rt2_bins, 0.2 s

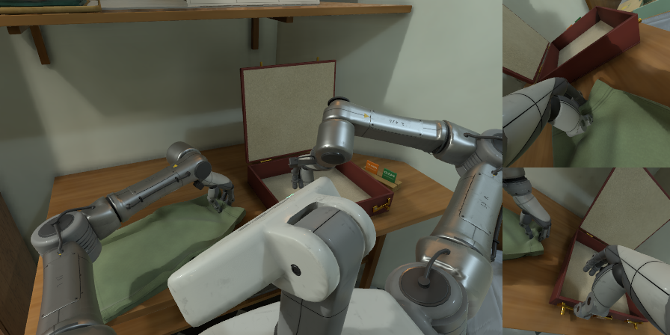R 515 -251 154, 0 0 -100, 98 -17 0, 69, tips 12 9 134, 25 93 136, 7 94 136, -11 94 131. L 684 -58 18, -2 5 -100, -25 97 6, 1, tips 18 -48 131, 23 -66 135, 6 -64 135, -11 -62 132. Base. Camera -101 115 659, 81 -28 -52, -32 -95 1

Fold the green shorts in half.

0 128 128 128 128 128 128 85 128 128 128 128 128 128 128 128 128 128 128 128 129 126 132 127 128 127 254 128 128 128 128 128 128 128 128 128 128 128 128 128 128 128
